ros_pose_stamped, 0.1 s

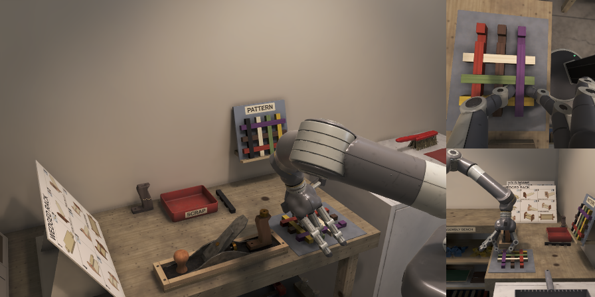R 516 -95 31, -17 -33 -93, -93 35 5, 21, tips 0 -24 175, 30 115 165, 0 21 178, -30 125 156. Base. Camera -20 894 793, 62 -67 -41, -73 -68 1
pose: {position: {x: 0.5156, y: -0.0952, z: 0.0312}, orientation: {x: 0.561, y: -0.805, z: 0.087, w: 0.169}}
gripper: {position: 0.0209}
thumb: {thumb_x: 0.0000, thumb_y: -0.0236, thumb_z: 0.1750}
index: {index_x: 0.0303, index_y: 0.1151, index_z: 0.1651}
middle: {middle_x: 0.0000, middle_y: 0.0206, middle_z: 0.1775}
ring: {ring_x: -0.0303, ring_y: 0.1250, ring_z: 0.1564}
base: {forward: 0.0000, left: 0.0000, turn_left: 0.000}

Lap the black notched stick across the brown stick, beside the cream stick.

pose: {position: {x: 0.5156, y: -0.0950, z: 0.0352}, orientation: {x: 0.561, y: -0.805, z: 0.087, w: 0.169}}
gripper: {position: 0.0231}
thumb: {thumb_x: 0.0000, thumb_y: -0.0246, thumb_z: 0.1760}
index: {index_x: 0.0303, index_y: 0.1196, index_z: 0.1616}
middle: {middle_x: 0.0000, middle_y: 0.0216, middle_z: 0.1777}
ring: {ring_x: -0.0303, ring_y: 0.1240, ring_z: 0.1566}
